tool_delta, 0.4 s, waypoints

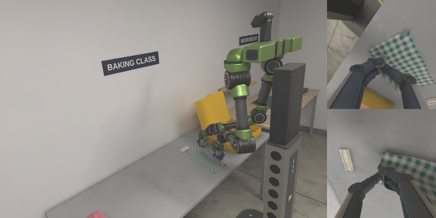R 227 951 1687, -24 96 18, 71 29 -64, 0, tips 0 -3 145, 12 2 147, -12 6 147. L 339 952 1487, 11 98 17, -98 9 16, 0, tips 0 5 145, 12 -3 147, -12 -2 147. Base. Camera 1040, -3 32 95, 99 10 0

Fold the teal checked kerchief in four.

R477498522500500500500t500523485i500481489m500480490 L519521516500500500501t500477486i500520489m500519489 B500500500
